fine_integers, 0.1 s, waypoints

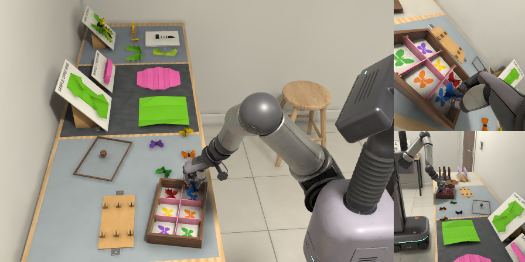R 369 -334 66, -4 0 -100, 97 -25 -4, 1, tips 12 29 104, 13 48 105, 5 37 60, -8 34 54. Base. Camera 471 540 982, -9 -78 -62, -99 10 3
36906,-33366,6612,-24678,-19041,417,73,1239,2884,10402,1338,4783,10531,547,3650,6035,-834,3394,5369,0,0,0

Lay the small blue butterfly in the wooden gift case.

36968,-33399,2780,-24698,-18957,347,0,1247,3058,10355,1349,4608,10480,542,3633,6071,-835,3393,5424,-1,-24,1
